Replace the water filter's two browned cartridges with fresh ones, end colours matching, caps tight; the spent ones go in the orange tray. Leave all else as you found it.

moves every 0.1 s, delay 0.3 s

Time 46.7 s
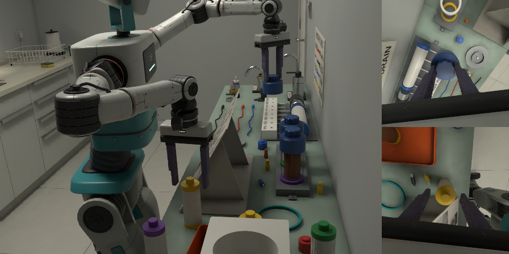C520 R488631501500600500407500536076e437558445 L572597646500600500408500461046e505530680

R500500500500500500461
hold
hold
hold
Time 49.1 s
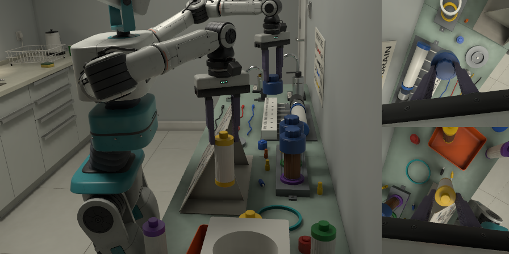C520 R514599498499600500402499480049e454542451 L572597646500600500408500461046e505530680

R537482529500469499500e534483529
R536482532500469498500
R536483532500470499500
R536483532500470499500
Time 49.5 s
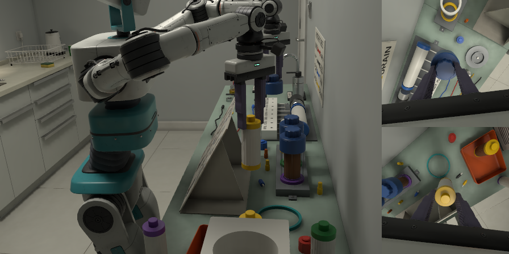C520 R530593505499600500418499443049e471535460 L572597646500600500408500461046e505530680

R536483532500470499500
R536483532500470499500
R536484532500470499500
R536487531500471499500
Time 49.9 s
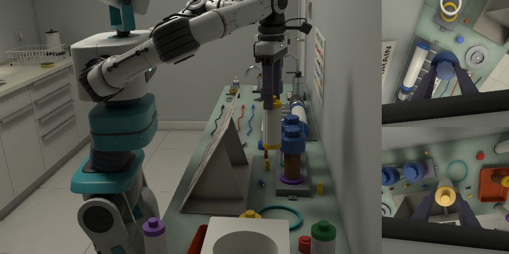C520 R548584521499600500458500409049e487531475 L572597646500600500408500461046e505530680

R529491525500477499500
R520494517500484499500
R511497508500492499500
hold
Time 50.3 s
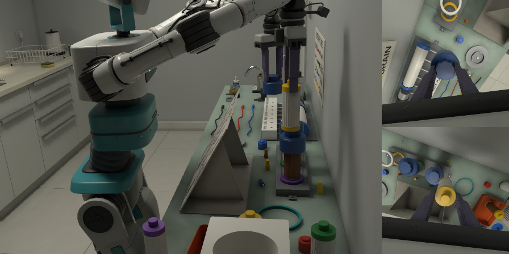C520 R562578533499600500496500400049e499530497 L572597646500600500408500461046e505530680

R500500499500500499500
R500499499
B500500501
B500500509
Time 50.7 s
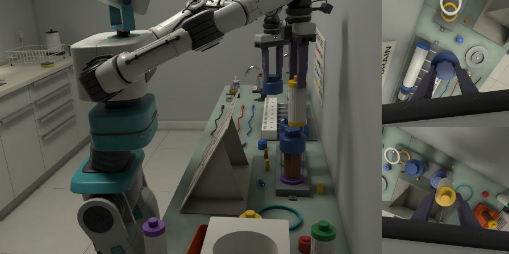C520 R568577537500600500511500401049e503530508 L572597646500600500408500461046e505530680

B500500523
L500500502 B500500538
R500500502 B500500551
R500500502 B500500561
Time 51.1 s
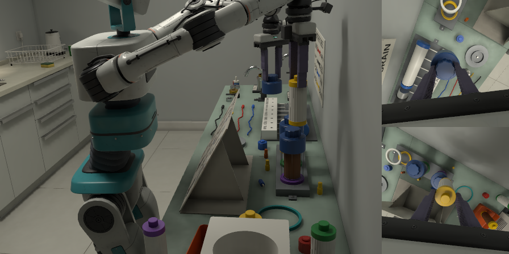C520 R569576540500600501513501401049e503530508 L571597649500600500409500460046e504530681

L499500501 B500500566
R500499501 B500500568
B500500566
B500500559
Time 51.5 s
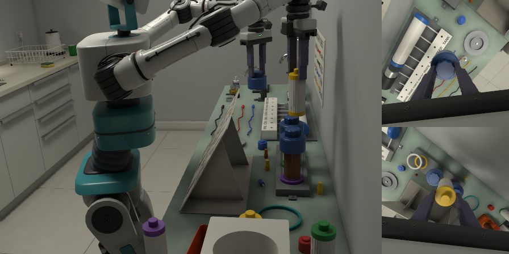C520 R574577565500600500529500404049e514530520 L558598672500600500417500445046e488530692

L500499499 B500500549
R500499498 B500500536
L501499499 B500500521
R500500498
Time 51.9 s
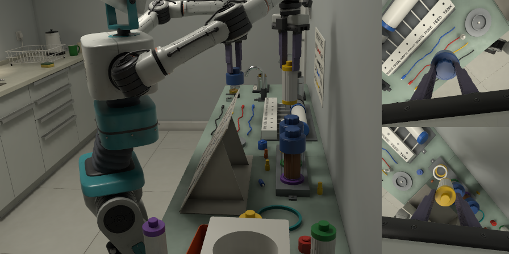C520 R575576594500600500547500412049e524530540 L538598697500600499429500430046e465530702

R501500498 L501500498
hold
hold
hold
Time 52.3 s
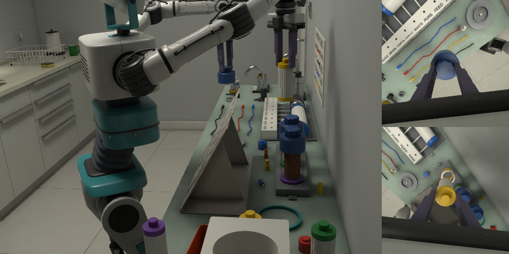C520 R574576602500600500552500414049e528530547 L532597702500600500433500426046e457530705

R501506500500502500500
R504514500500504500500
R507525501500506500500
R508532501500508500500
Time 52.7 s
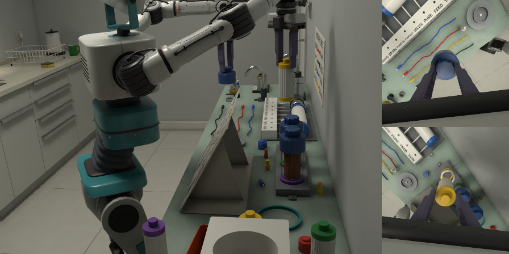C520 R574576601500600500552500414049e527530546 L532598702500600500432500426046e457530704

R507528501500507500500
R505518501500505500500
R502507500
R500502500
